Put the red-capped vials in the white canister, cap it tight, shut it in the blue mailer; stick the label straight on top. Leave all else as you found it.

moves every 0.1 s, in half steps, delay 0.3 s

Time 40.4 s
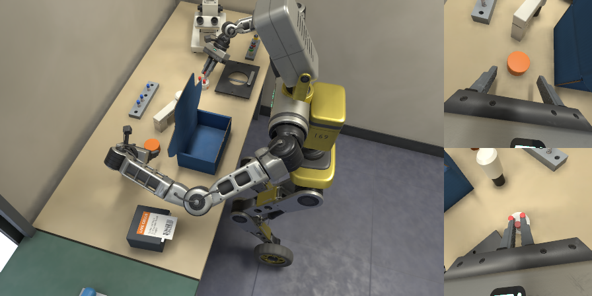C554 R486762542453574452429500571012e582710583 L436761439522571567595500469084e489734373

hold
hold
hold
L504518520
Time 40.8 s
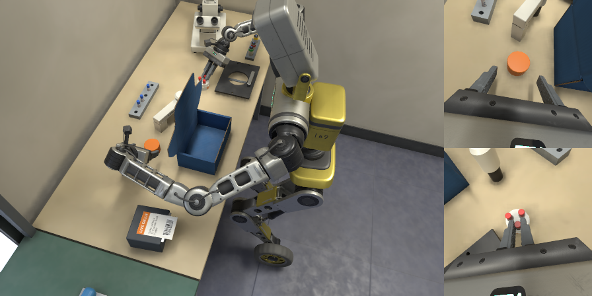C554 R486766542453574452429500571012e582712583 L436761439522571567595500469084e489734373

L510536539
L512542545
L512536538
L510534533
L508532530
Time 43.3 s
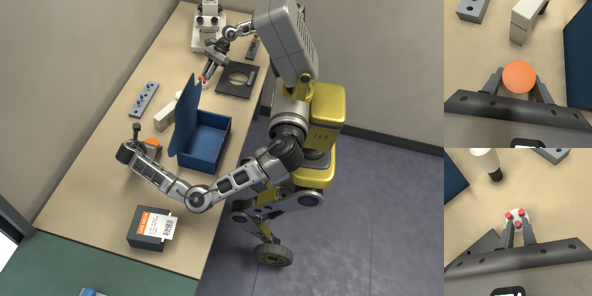C554 R487765543453574452429500571018e582711583 L439771451521571568596500471059e489740377

R509434486498506501500 L483368517500466500500
R500430466498508501500 L489368518500466500500
R489436448498508501500 L498368515502466499500
R482438439497508503500 L510370512502466499500
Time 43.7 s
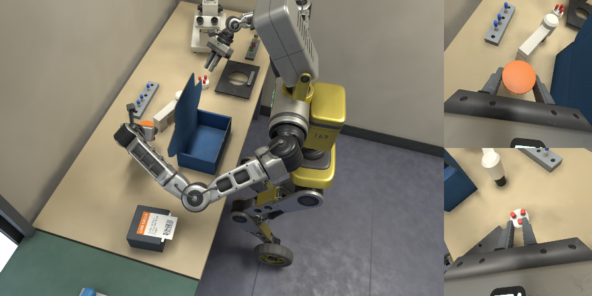C554 R490752543451574453431500572018e588704582 L436742455505571570600500493059e486729375

R480438438497510503500 L527374506500466500500e493448498
R480434443498510501500 L549384502500466500500
R482426455498508501500 L573398495502466499500
R487420469497508503500e438524498 L590418485502466499500
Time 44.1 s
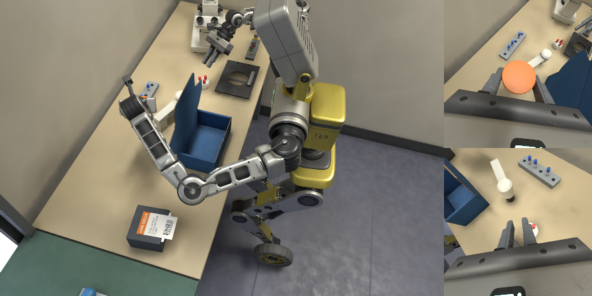C554 R487738531447572456436500577018e582709584 L438714457487571569598500519059e484717374

R493418482497508503500e446506496 L605436478500466500500
R495428488498508501500e447500493 L602446477499468498500
R495442488498506501500 L585450482500472497500
R496464493500504500500 L556462488500482497500
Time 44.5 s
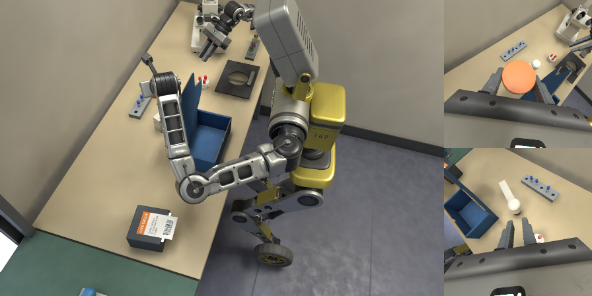C554 R484721524443571459441500581018e568715583 L457695454468570564590501543059e485707369

R499486496500502500500 L524482495
R499498498
hold
hold
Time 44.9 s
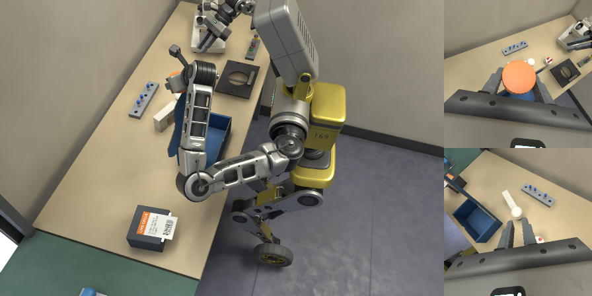C554 R483712522442571460444500583018e560714583 L470687451460570559583500556059e487699367

B499500496
L501500502500498500500 B496500483
L501500502 B492500466
R504500502 B489500451
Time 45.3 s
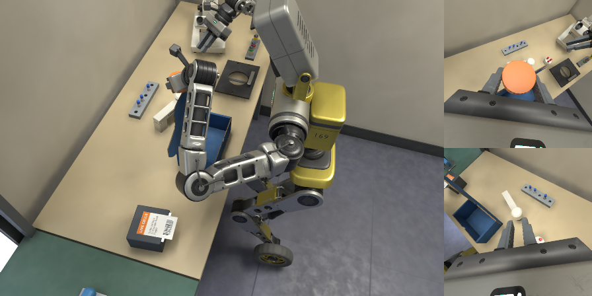C554 R484712523441571461444500583018e561714583 L470687451461571559583500555059e486699368

L501500502 B487501441
R501500502 L500500503 B486501437
B486501439
B488501447
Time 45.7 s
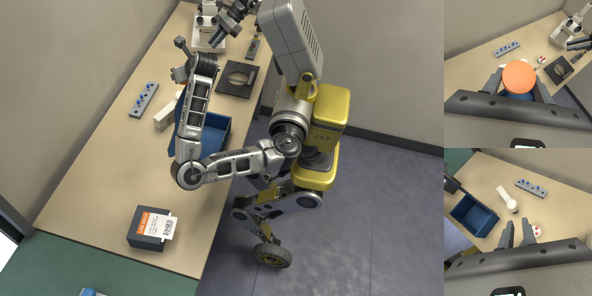C554 R496712532437571467454500589018e576714583 L474687463467571563589500546059e482699376

B491500460
L497500497 B496500477
R497500500 B496500497
R496500498 L497500497 B487500517
